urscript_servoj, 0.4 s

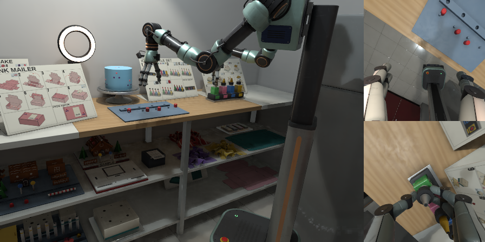R joints 16 35 83 32 -99 56, 488 -473 132, 1 -4 -100, 49 -87 4, 23, tips 0 -20 145, 12 19 146, -12 20 147. L joints 38 -6 78 -5 -115 91, 589 196 220, 0 0 -100, 0 -100 0, 126, tips 0 75 145, 12 -74 147, -12 -74 147. Torso joints 891. Base. Camera -117 1307 466, 41 -86 -32, -89 -45 6
servoj([0.2724, 0.6158, 1.4535, 0.5574, -1.7313, 0.9788]) # right
rq_move(209) # right
set_thumb([0.000, -0.020, 0.145]) # right
set_index([0.012, 0.019, 0.146]) # right
set_middle([-0.012, 0.020, 0.147]) # right
servoj([0.6576, -0.0986, 1.3586, -0.0864, -2.0156, 1.5946]) # left
rq_move(0) # left
set_thumb([0.000, 0.075, 0.145]) # left
set_index([0.012, -0.074, 0.147]) # left
set_middle([-0.012, -0.074, 0.147]) # left
set_torso([0.891])
set_base([0.000, 0.000, 0.0000])

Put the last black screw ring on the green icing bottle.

servoj([0.3112, 0.5969, 1.4062, 0.5380, -1.7637, 1.9053]) # right
rq_move(239) # right
set_thumb([0.000, 0.005, 0.133]) # right
set_index([0.012, 0.000, 0.138]) # right
set_middle([-0.012, -0.003, 0.138]) # right
servoj([0.6580, -0.0980, 1.3580, -0.0856, -2.0153, 1.5947]) # left
set_base([0.000, 0.000, -0.0003])
